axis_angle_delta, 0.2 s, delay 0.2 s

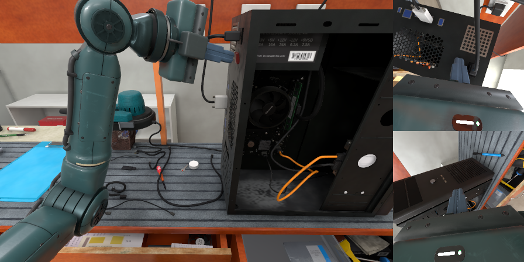R 356 -566 1197, 80 37 -47, -43 -20 -88, 0. L 494 -55 1323, 52 -82 -24, 12 -21 97, 0. Base. Head 0 29. Camera 121 0 1364, 88 0 -48, 0 -100 0

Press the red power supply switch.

right position: 0.0 0.0 0.0; gripper: 0.5
left position: -0.1 -0.5 0.0; rotation: -0.15 -0.19 -0.97 0.1
base: 0.0 0.0 0.0
